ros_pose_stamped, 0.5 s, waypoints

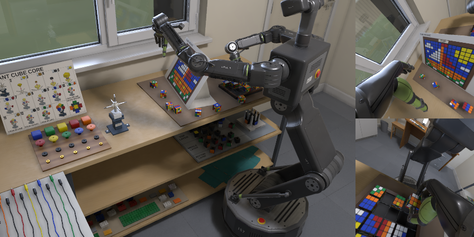R 374 -153 97, -5 -16 -99, -95 32 -1, 18, tips 17 24 106, 17 69 107, 7 45 63, -10 43 56, -22 41 51. L 652 255 339, 0 -1 -100, -67 74 -1, 96, tips 15 12 123, 21 -106 124, 4 -106 125, -13 -107 122, -28 -104 102. Base. Camera -529 1457 1086, 54 -61 -58, -73 -68 3
right_pose: {position: {x: 0.3744, y: -0.1532, z: 0.0966}, orientation: {x: 0.580, y: -0.810, z: 0.052, w: 0.067}}
right_gripper: {position: 0.0184}
right_thumb: {thumb_x: 0.0167, thumb_y: 0.0239, thumb_z: 0.1064}
right_index: {index_x: 0.0169, index_y: 0.0695, index_z: 0.1074}
right_middle: {middle_x: 0.0066, middle_y: 0.0451, middle_z: 0.0627}
right_ring: {ring_x: -0.0100, ring_y: 0.0433, ring_z: 0.0557}
right_little: {little_x: -0.0216, little_y: 0.0413, little_z: 0.0510}
left_pose: {position: {x: 0.6516, y: 0.2551, z: 0.3386}, orientation: {x: -0.362, y: 0.932, z: -0.005, w: 0.000}}
left_gripper: {position: 0.0960}
left_thumb: {thumb_x: 0.0151, thumb_y: 0.0120, thumb_z: 0.1231}
left_index: {index_x: 0.0211, index_y: -0.1057, index_z: 0.1242}
left_middle: {middle_x: 0.0040, middle_y: -0.1062, middle_z: 0.1253}
left_ring: {ring_x: -0.0125, ring_y: -0.1069, ring_z: 0.1215}
left_little: {little_x: -0.0281, little_y: -0.1044, little_z: 0.1022}
base: {forward: 0.0000, left: 0.0000, turn_left: 0.000}

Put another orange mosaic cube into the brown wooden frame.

right_pose: {position: {x: 0.3698, y: -0.1511, z: 0.0877}, orientation: {x: 0.605, y: -0.791, z: 0.053, w: 0.070}}
right_gripper: {position: 0.0030}
right_thumb: {thumb_x: 0.0174, thumb_y: 0.0339, thumb_z: 0.1029}
right_index: {index_x: 0.0190, index_y: 0.0597, index_z: 0.1041}
right_middle: {middle_x: 0.0066, middle_y: 0.0452, middle_z: 0.0627}
right_ring: {ring_x: -0.0102, ring_y: 0.0436, ring_z: 0.0554}
right_little: {little_x: -0.0212, little_y: 0.0413, little_z: 0.0511}
left_pose: {position: {x: 0.6516, y: 0.2549, z: 0.3385}, orientation: {x: -0.362, y: 0.932, z: -0.005, w: 0.000}}
base: {forward: 0.0001, left: 0.0000, turn_left: 0.000}
